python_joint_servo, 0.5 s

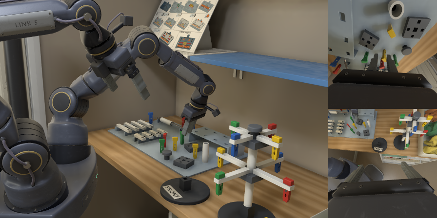R joints -26 -22 2 114 -5 66 -22, 308 -134 405, 38 41 -83, 73 -68 0, 110. L joints -11 51 -46 76 -2 66 -57, 492 398 109, -27 22 -94, -63 -78 0, 25. Torso joints 584. Base. Camera 404 -973 597, -1 96 -28, 100 1 2
right.servo_j([-0.454, -0.392, 0.030, 1.986, -0.088, 1.158, -0.384])
right.gripper.move(0.110)
left.servo_j([-0.194, 0.895, -0.796, 1.326, -0.040, 1.151, -1.003])
left.gripper.move(0.025)
torso.move(0.584)
base.move(0.000, 0.000, 0.000)

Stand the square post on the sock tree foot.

right.servo_j([-0.454, -0.392, 0.031, 1.983, -0.088, 1.161, -0.383])
left.servo_j([0.037, 1.007, -0.851, 1.084, -0.232, 1.156, -1.310])
torso.move(0.583)
